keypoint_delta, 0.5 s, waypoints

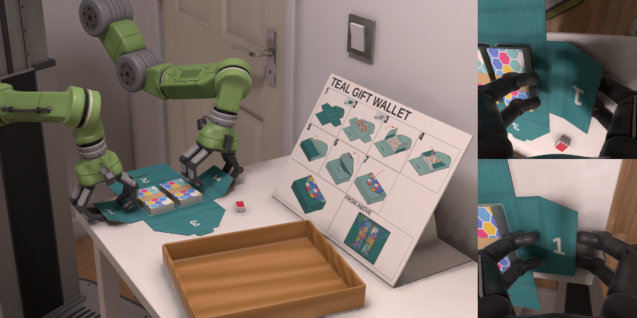R -281 745 1397, 15 99 9, -85 17 -50, 44, tips 18 -30 131, 18 29 130, -18 29 130, -18 -30 131. L -80 738 1517, -25 96 -15, 82 30 49, 43, tips 18 30 130, 18 -30 131, -18 -30 130, -18 30 130. Base. Camera 747, 0 41 91, 100 1 0

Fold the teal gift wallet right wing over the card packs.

R516487504508496508503502502t500500500i500502501m500501501r500500500 L500489500522501513513509505t500500500i500500500m500501501r500500500 B500499500
